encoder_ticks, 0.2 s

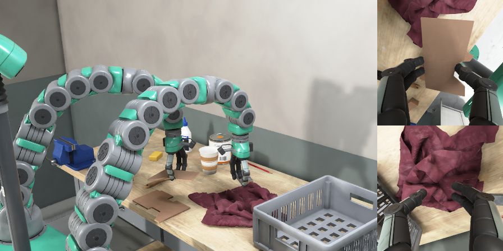R joints 19 11 -6 16 10 28 -73, 646 -327 126, -1 0 -100, 51 86 0, 48, tips 0 -35 146, 12 30 147, -12 30 147. L joints -35 9 -1 18 2 26 55, 517 -130 142, 1 -2 -100, -94 -33 0, 57, tips 0 37 145, 12 -37 147, -12 -38 146. Camera -626 -1304 877, 68 66 -32, 68 -73 -4
2261,2176,1980,2228,2161,2364,1223,48,0,-35,146,12,30,147,-12,30,147,1648,2154,2039,2253,2069,2347,2673,57,0,37,145,12,-37,147,-12,-38,146

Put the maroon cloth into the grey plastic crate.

2277,2183,1960,2245,2196,2331,1211,46,0,-32,146,12,31,147,-12,31,147,1642,2145,2055,2265,2044,2340,2568,42,0,24,143,12,-27,146,-12,-28,145
